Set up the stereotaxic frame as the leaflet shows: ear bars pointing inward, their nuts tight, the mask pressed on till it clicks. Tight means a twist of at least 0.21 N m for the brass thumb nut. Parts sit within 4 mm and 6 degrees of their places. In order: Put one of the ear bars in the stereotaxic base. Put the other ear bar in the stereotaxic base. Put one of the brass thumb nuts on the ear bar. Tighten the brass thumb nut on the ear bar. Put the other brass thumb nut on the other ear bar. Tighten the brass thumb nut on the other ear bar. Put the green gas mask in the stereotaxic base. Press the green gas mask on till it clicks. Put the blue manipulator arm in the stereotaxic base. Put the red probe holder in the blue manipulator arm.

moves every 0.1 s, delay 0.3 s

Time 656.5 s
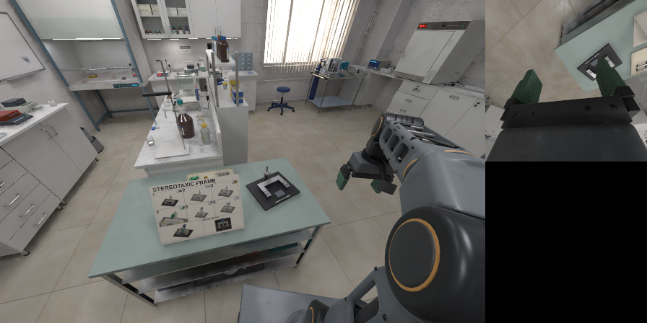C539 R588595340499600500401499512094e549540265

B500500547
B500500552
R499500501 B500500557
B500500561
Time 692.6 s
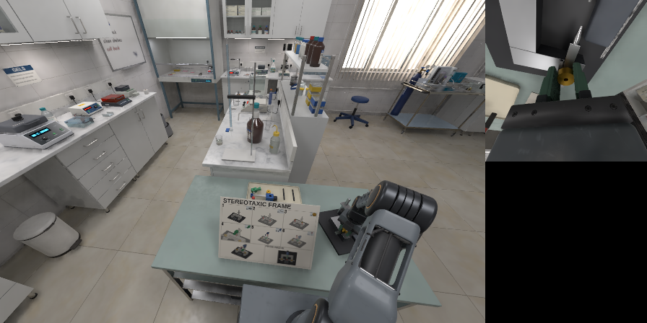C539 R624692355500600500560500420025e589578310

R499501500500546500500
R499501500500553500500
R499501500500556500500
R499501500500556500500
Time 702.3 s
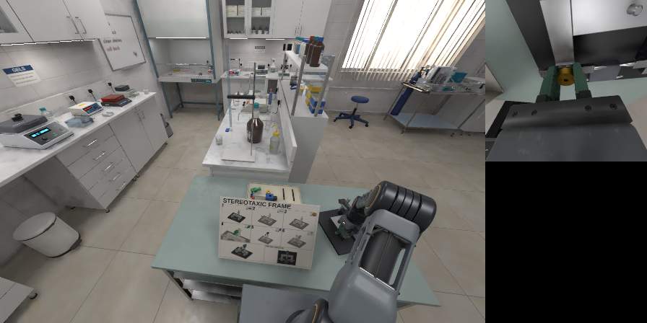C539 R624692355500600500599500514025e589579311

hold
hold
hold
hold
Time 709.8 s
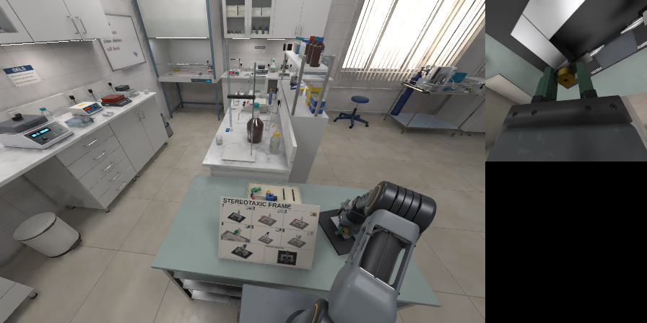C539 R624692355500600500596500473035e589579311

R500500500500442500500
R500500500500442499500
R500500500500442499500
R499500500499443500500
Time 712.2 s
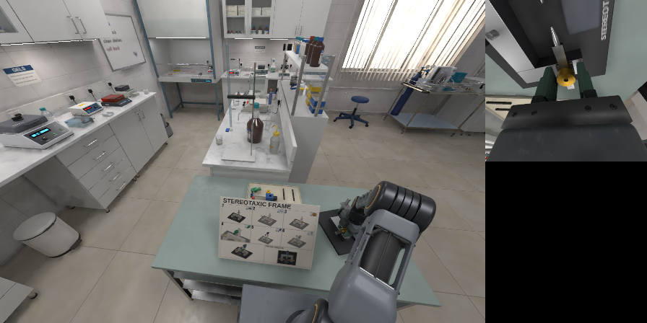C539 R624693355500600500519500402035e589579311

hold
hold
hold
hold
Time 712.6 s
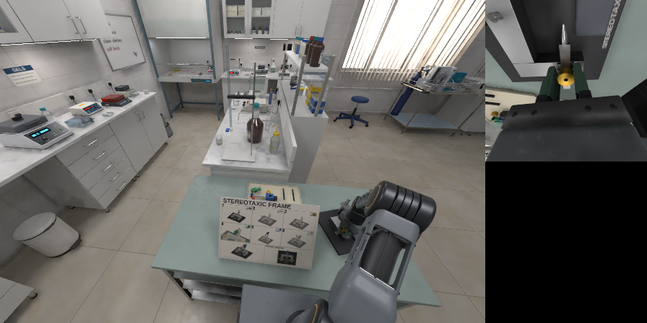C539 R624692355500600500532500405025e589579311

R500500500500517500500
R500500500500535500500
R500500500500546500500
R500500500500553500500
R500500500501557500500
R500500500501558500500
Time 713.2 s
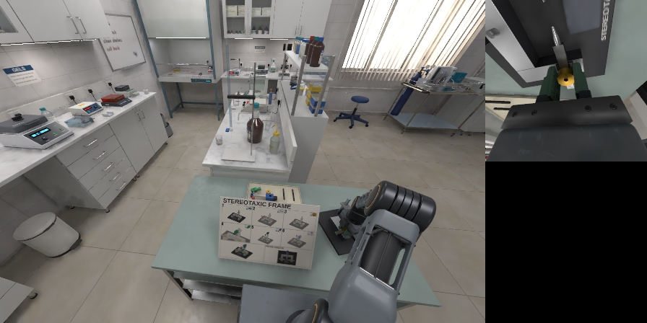C539 R624692355500600500506500400025e589579311

R500500500501558500500
R500500500501558500500
R500500500501558500500
R500500500501557500500
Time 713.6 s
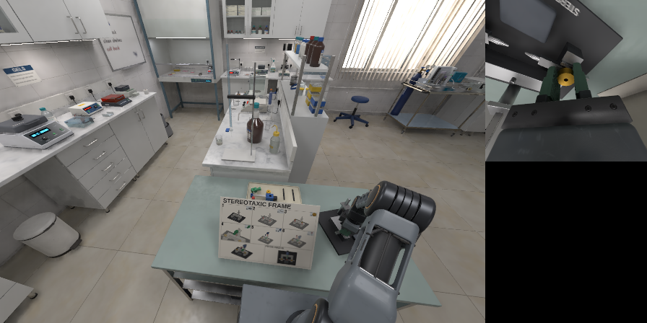C539 R624692355500600499429500430025e589579311

R500500500501557500500
R500500500501558499500
R499500500501558499500
R499500500501558500500
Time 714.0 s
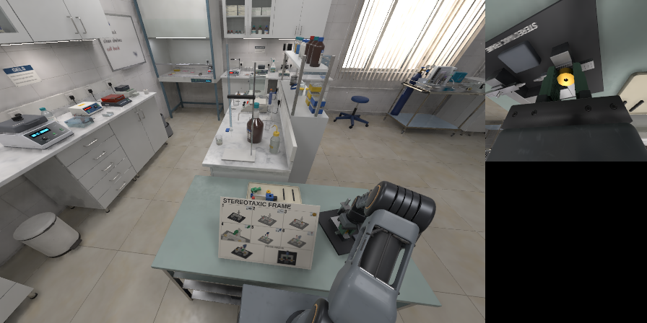C539 R624692355499600499401500511025e589579311

R499500500501558500500
R499500500501558500500
R499500500501557500500
R499500500501557500500
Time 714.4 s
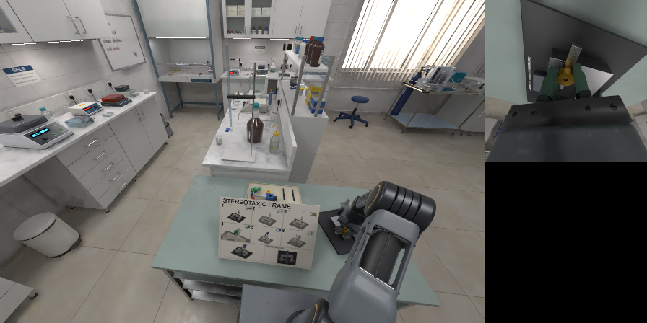C539 R624692355500600500446500584025e589579311

R499500500501558500500
R499500500501558500500
R499500500501558500500
R500500500501558499500
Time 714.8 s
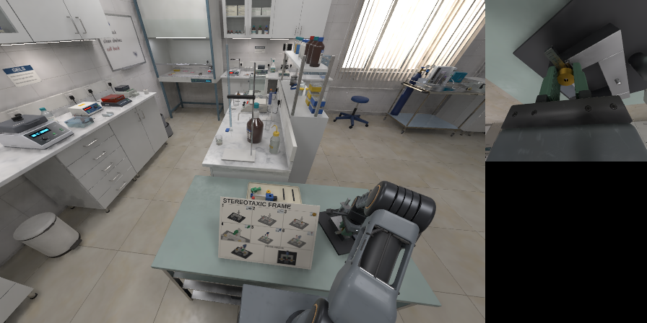C539 R624693355500600500531500595025e589579311

R500500500501557499500
R500500500501556499500
R500500500501550499500
R500500500501540499510
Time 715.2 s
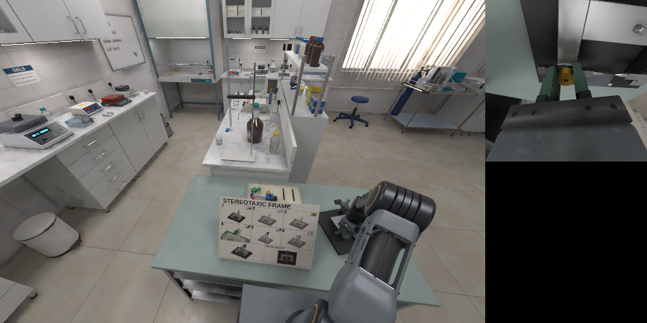C539 R624693355500600499594501535025e589579311

R500500500500523499500
hold
hold
hold
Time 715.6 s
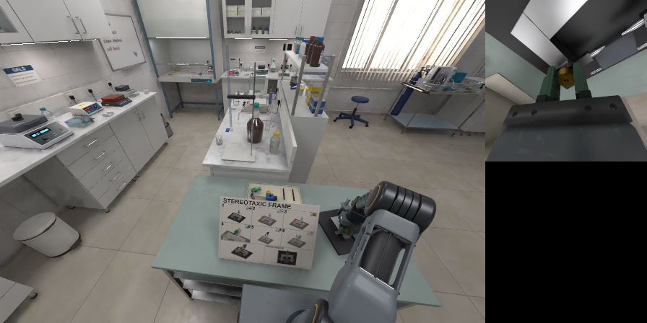C539 R624693355500600500592500462025e589579311

R500500500500500500500
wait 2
R500500500500484500500
R500500500500467500500
R500500500500456500500
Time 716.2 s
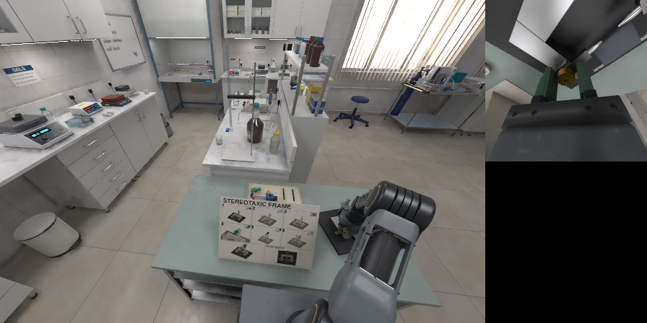C539 R624693355500600500590500455035e589579311

R500500500500449500500
R500500500500446500500
R500500500500446500500
R500500500499446500500
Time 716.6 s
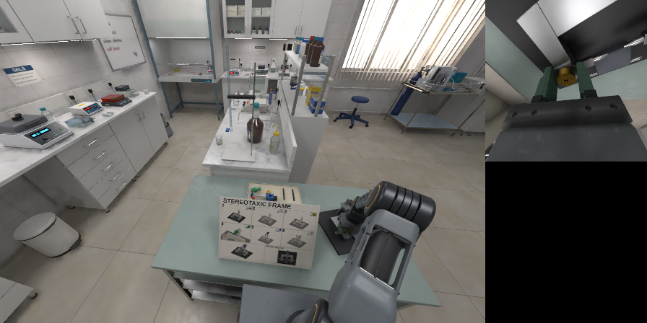C539 R624693355500600500600500497035e589579311

R500500500499446500500
R500500500500445500500
R500500500500445500500
R500500500500446500500
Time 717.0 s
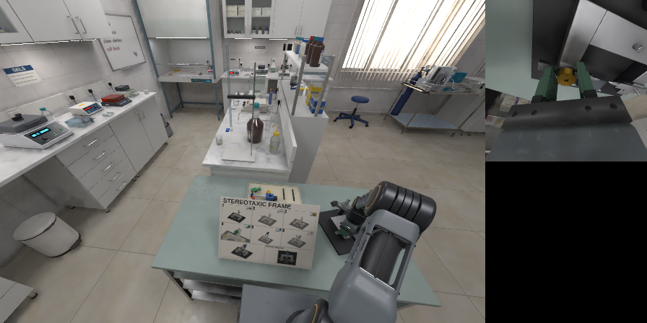C539 R624693355500600500569500572035e589579311

R500500500499446500500
R500500500499446500500
R500500500500446500500
R500500500500446500500
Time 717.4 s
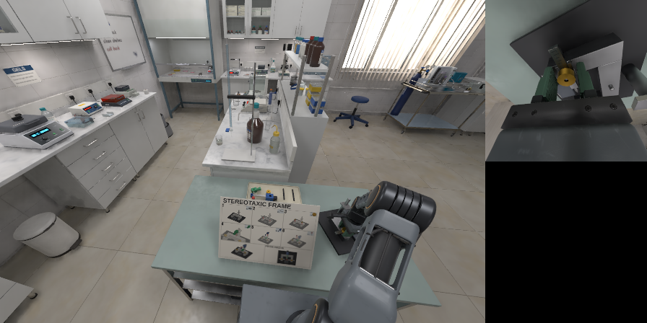C539 R624693355500600500492500600035e589579311

R500499500500446500500
R499500500499445500500
R500500500499447500500
R500500500500453500500
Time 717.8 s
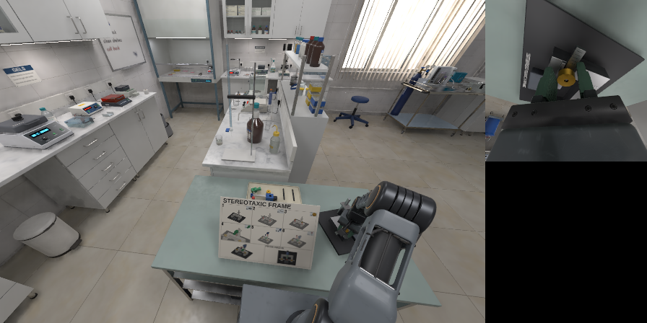C539 R624693355500600500421500561035e589579311

R500500500500462500465
R500500500500479500500
R500500500500493500500
hold
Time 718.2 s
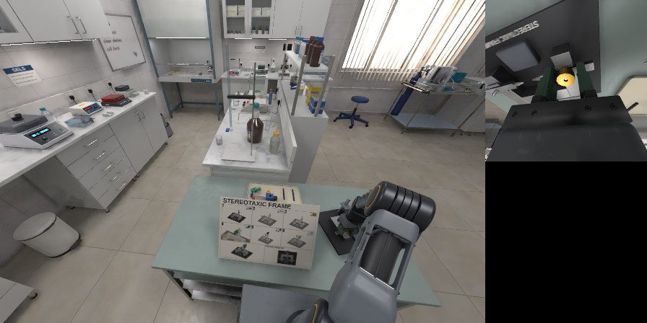C539 R624693355500600500401500487035e589579311

hold
hold
hold
hold
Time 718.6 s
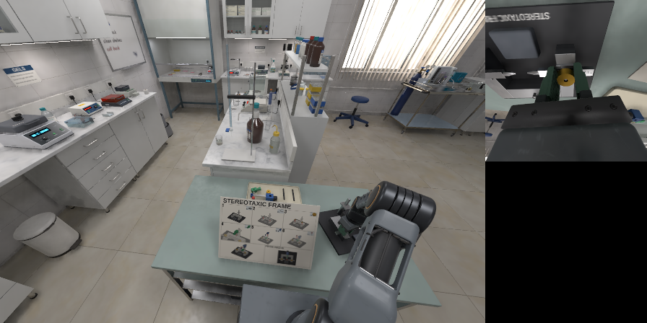C539 R624693355500600500405500467026e589579311

R500500500500515500500
R500500500500531500500
R500500500500542500500
R500500500500548500500
R500500500501550500500
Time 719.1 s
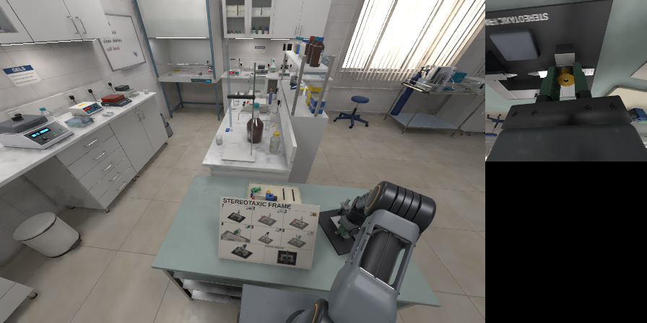C539 R624693355500600500403500477025e589579311

R500500500501551500500
R500500500500551500500
R500500500501551500500
R500500500501551500500
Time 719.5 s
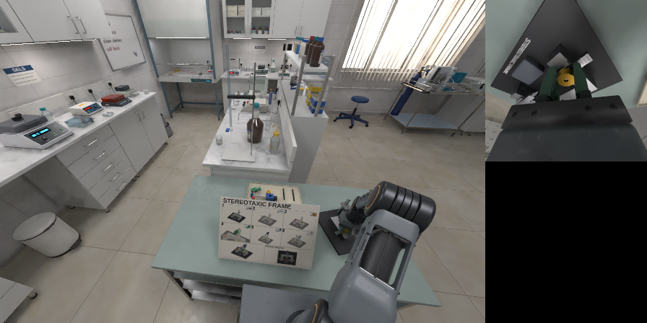C539 R624693355500600500411500545025e589579311

R500500500501551500500
R500500500501551500500
R500500500501551500500
R500500500501551500500
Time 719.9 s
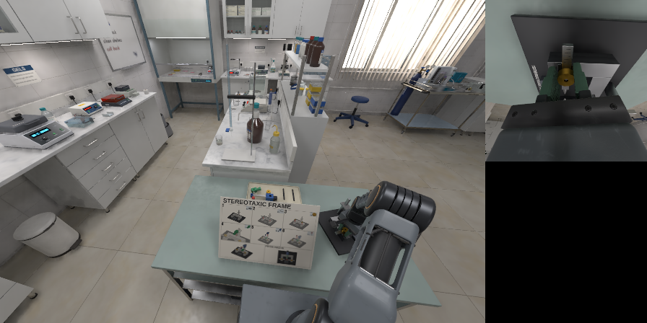C539 R624693355500600500469500595025e589579311

R500500500501549500500
R500500500501541500500
R500500500501532499500
R500500500501527499500
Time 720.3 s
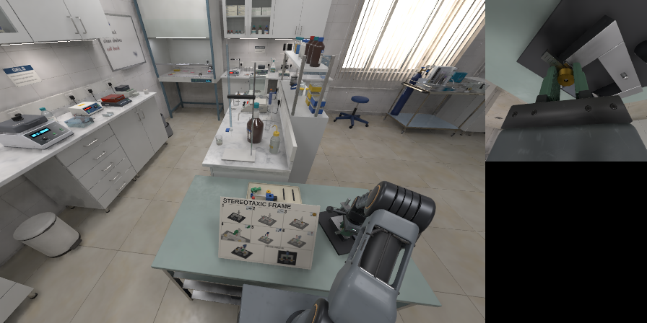C539 R624693355500600500545500589025e589579311

R500500500501526500500
R500500500501527500500
R500500500500526499500
R500500500500516499500
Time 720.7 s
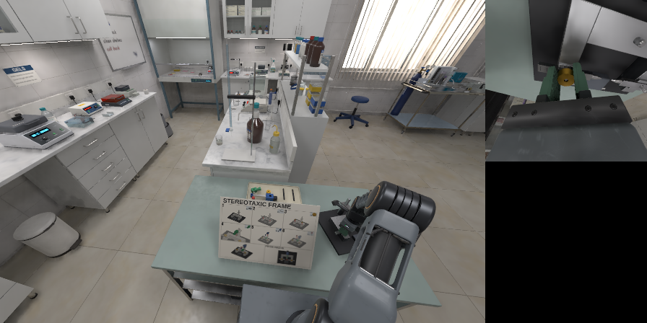C539 R624693355500600500585500553025e589579311

hold
hold
R500500500500501500512
hold
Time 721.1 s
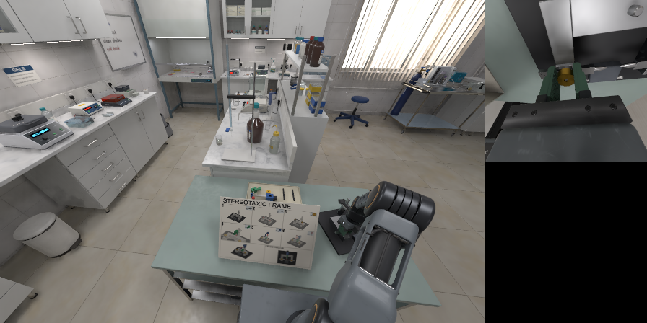C539 R624693355500600500597500523025e589579311

hold
hold
hold
hold
hold
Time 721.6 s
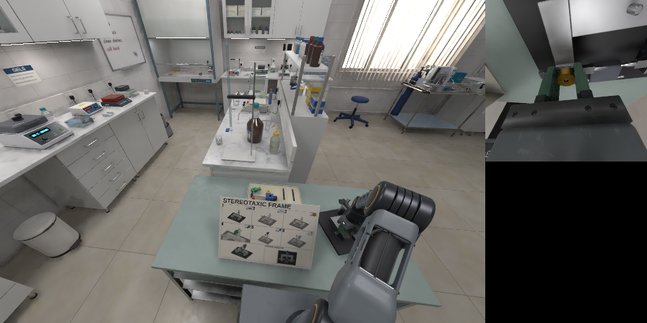C539 R624693355500600500597500522032e589579311

hold
R499490500
R498481502501496500500
R491481508501482499500
R484486514501467499500
R479490518502458499500
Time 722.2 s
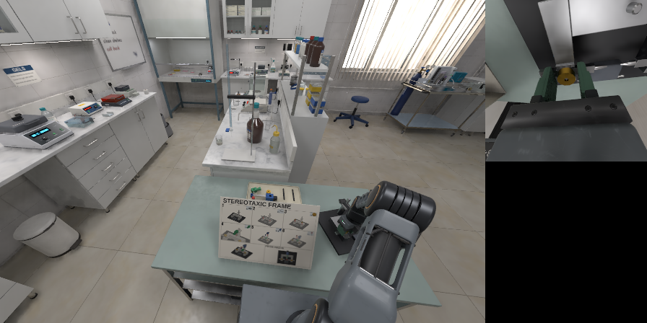C539 R624691355500600500598500522037e588578310

R477493520502454499500
R476495521502452498500
R477495521502452497500
R477496520502452497500
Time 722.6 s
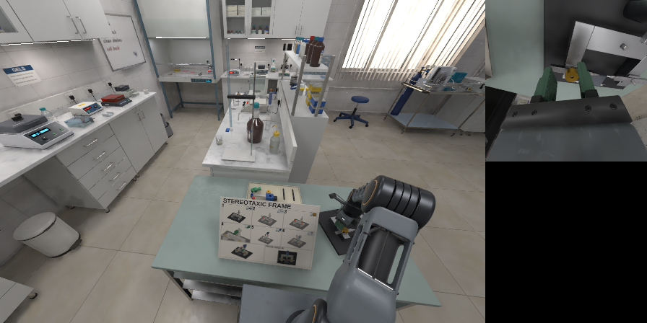C539 R618684360501600503579498562037e583573310

R477497520501452497500
R477498521501452496500
R476498521502452496500
R476498520502453495500
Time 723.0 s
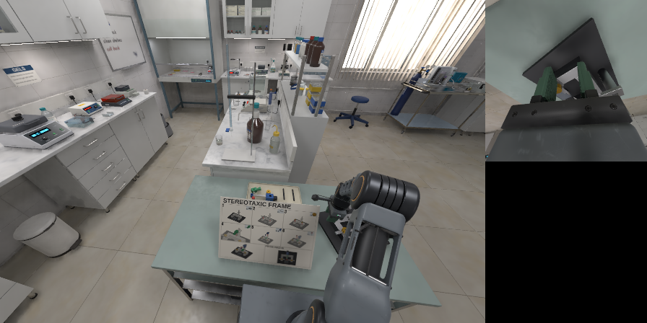C539 R607682370501600507516493598037e577572314

R477499521502453494500
R477499521501452494500
R477499520501452494500
R477500520501452493500
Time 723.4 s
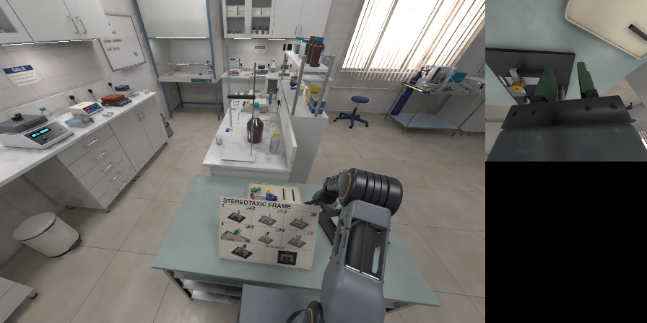C539 R597681379502599510445492583037e572573317

R476501520501453493500
R476501521501453492500
R477501521501452492500
R477501520501453491500
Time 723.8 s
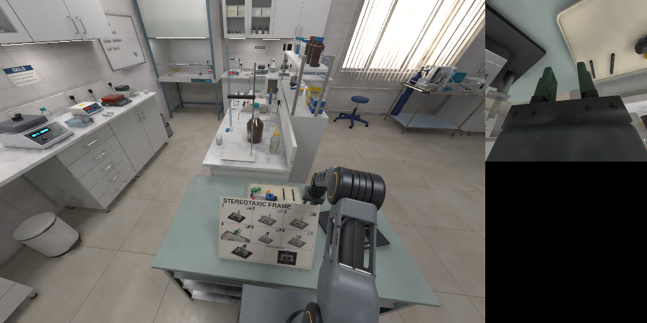C539 R586681388503599514403499524037e566575320

R477501520501453491500
R476502521501453490500
R477503521501453490503
R477503520500453489500
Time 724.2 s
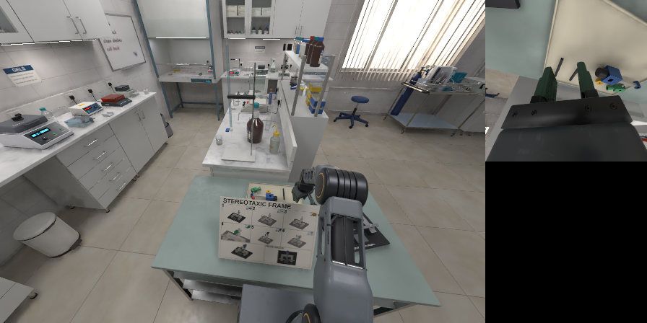C539 R576682397503598518412512453037e560578324

R477503520501453488500
R477504521501453488500
R477505521500454488500
R476506520500454488500
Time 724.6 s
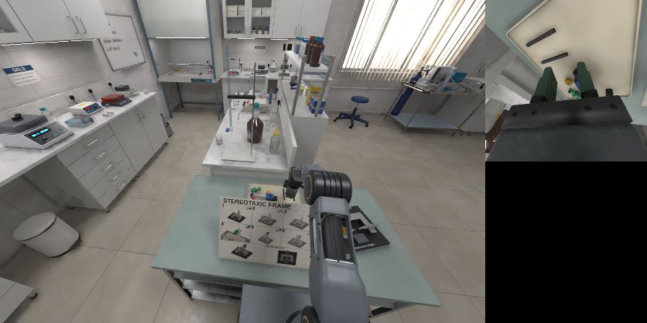C539 R565683406504598521469522407037e555583328

R476507520500454487500
R477509520500454486500
R477511520500455487500
R479514519500459488500
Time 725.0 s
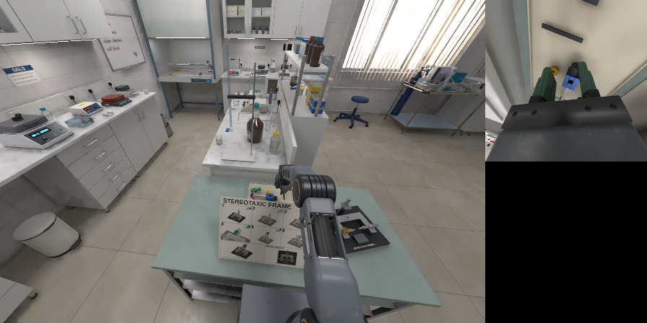C539 R555685415505597525542521412040e549590331

R482516516501465489500
R489517510501476492500
R494515506500487496500
R498508503500495498500
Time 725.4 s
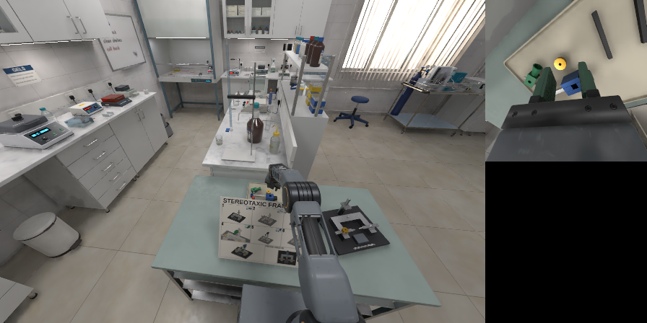C539 R544690424505596529591507459040e544602335

hold
R500500500
hold
hold
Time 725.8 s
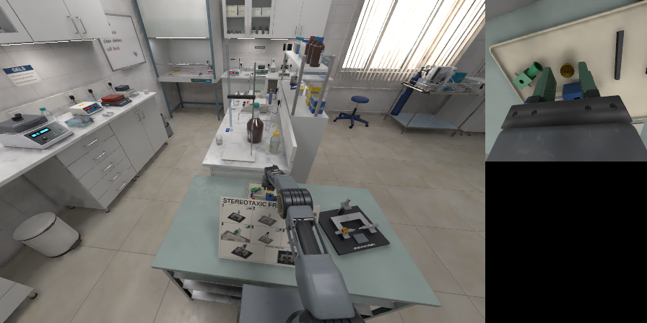C539 R541696427506595530598499482040e542610336

hold
R500505499
R500511499
R500515500
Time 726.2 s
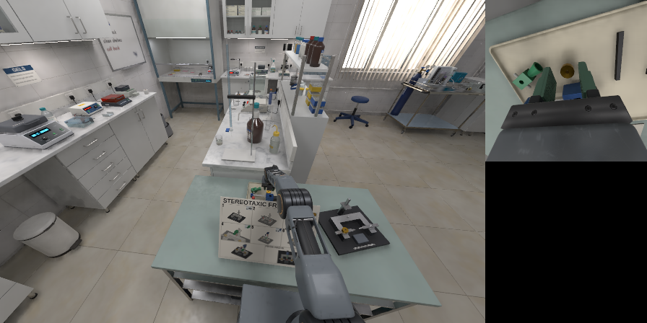C539 R541696427506595531598499482040e542610336

R500515501
R500513500
R500509500
R500505500
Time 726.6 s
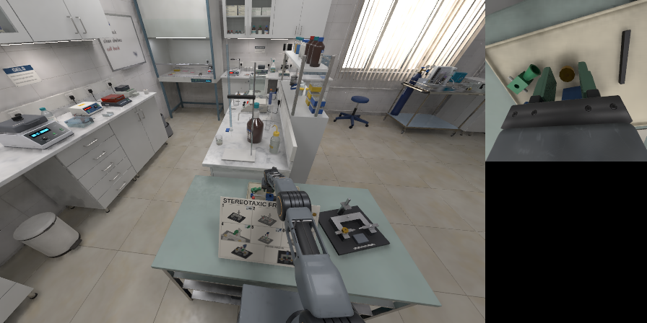C539 R541701427506595531598499482040e542614336

hold
hold
R500500500500500500460
hold
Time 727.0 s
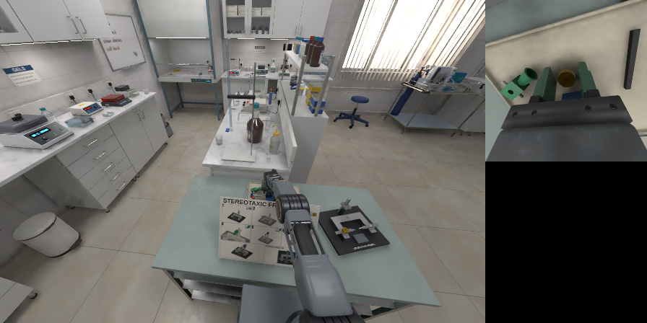C539 R541705427506595531598499482040e542618336

hold
hold
hold
hold
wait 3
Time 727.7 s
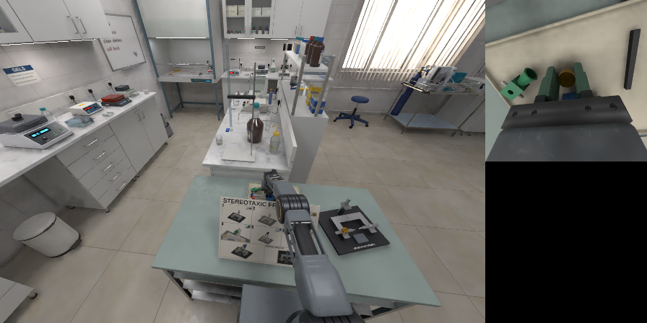C539 R541705427506595531598499482028e542618336

hold
R500490499
R502478498
R507466492500502501500
R515461484499504501500
R525461474499506500500
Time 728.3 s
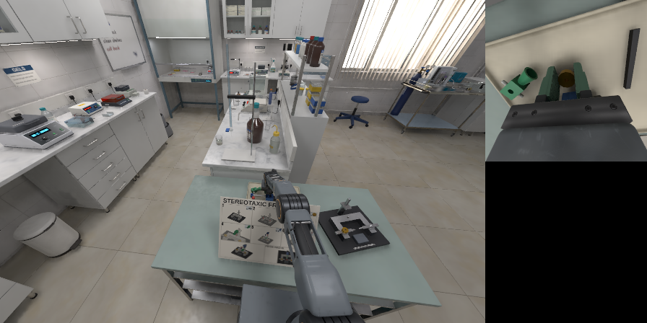C539 R541704426506595531598499482027e542616336

R533467466499508500500
R539475462499510501500
R543481461498510501500
R545486462498511500500
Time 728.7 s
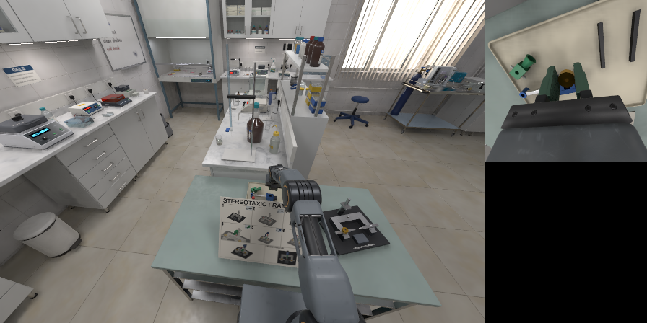C539 R547688420507595530597500477027e545595333

R547490463498511500500
R549493464499511500500
R551495465499512500500
R552497467499512499500
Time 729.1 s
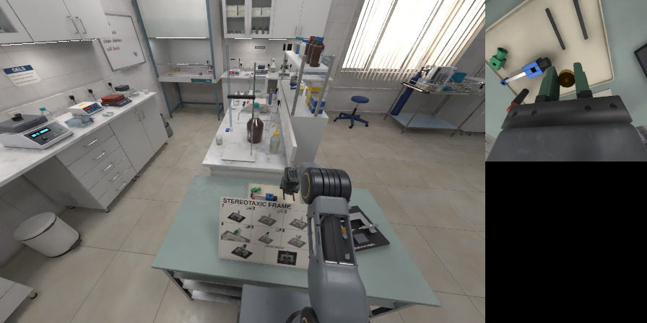C539 R566678403511595528592501462027e553576324

R553499469499512499500
R554501470499512500500
R555501473500511500500
R555503475500511499500
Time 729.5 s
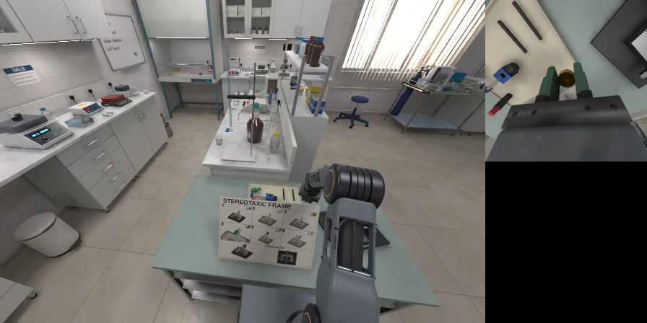C539 R588676388515596524584500446027e563569317

R556504477500512499500
R557505479500512499500
R558506481500511499500
R558507483500511499500
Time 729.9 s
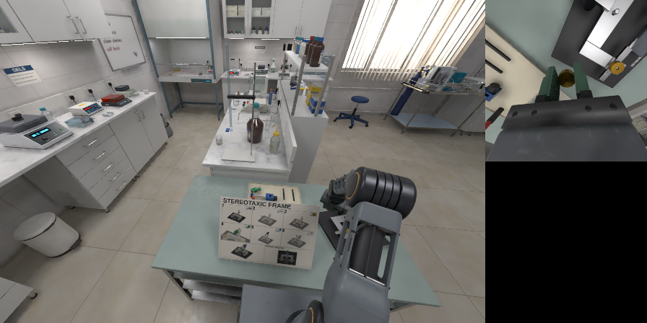C539 R612677376519596521574500432027e575569312

R557508484501511499500
R551508488501509498500
R544508491501508498500
R534507494500507499500
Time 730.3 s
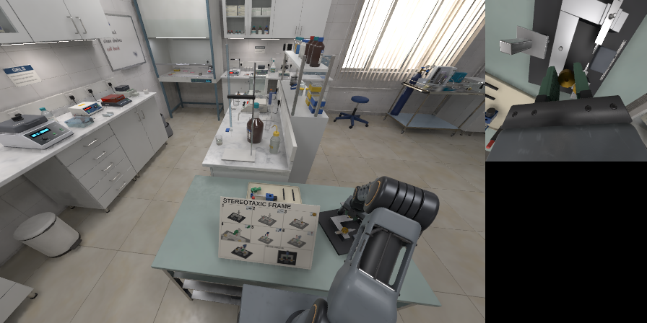C539 R638679368523596517560500420027e587575309

R525507496500505499500
R516508498
R509508499500501499500
R504505500
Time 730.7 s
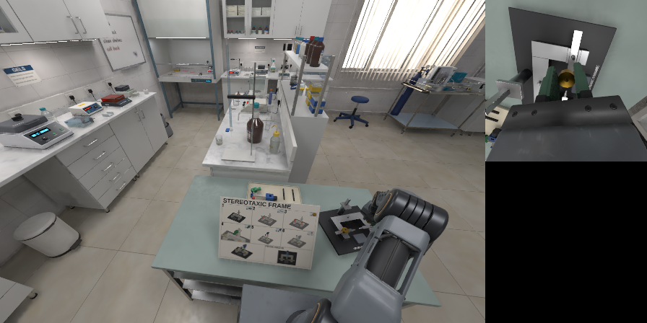C539 R658683363527595515550500413027e596584308

hold
hold
R499502500
R499504501
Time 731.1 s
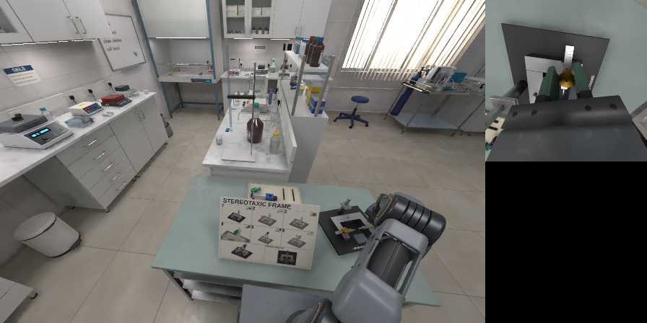C539 R662686363528595514547499412027e599589308

R499505501
R500505501
R500507500
R500510500
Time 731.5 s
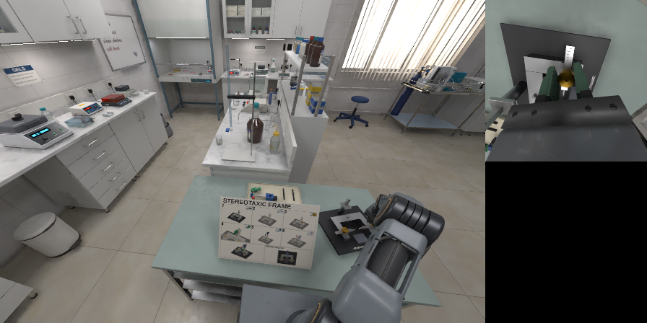C539 R662687363528595514548499412027e599589308

R499509500
hold
hold
R499502500500500501510
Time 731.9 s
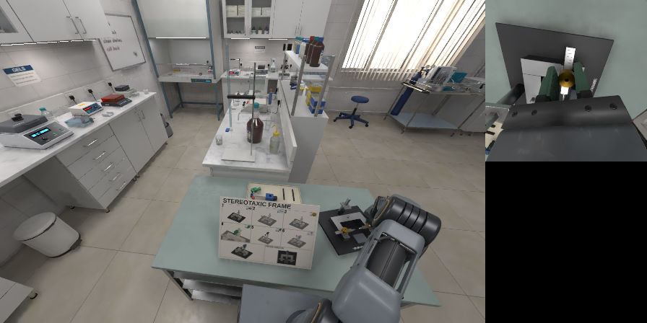C539 R662691363528595514547499412027e599592309

R499502500500500501509
hold
hold
hold
